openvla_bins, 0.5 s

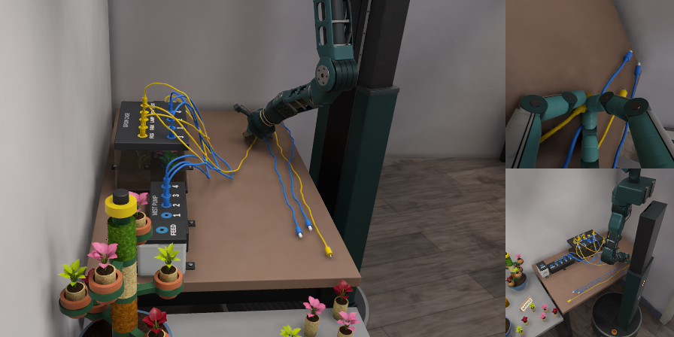R 17 -130 1872, -10 13 99, 87 -47 16, 5, tips 0 -14 151, 3 2 146, -12 7 151. Base. Camera 1529, 8 -89 -45

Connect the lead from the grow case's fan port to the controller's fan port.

121 109 122 130 125 135 0 128 126 129 131 129 130 126 129 130 128 128 128
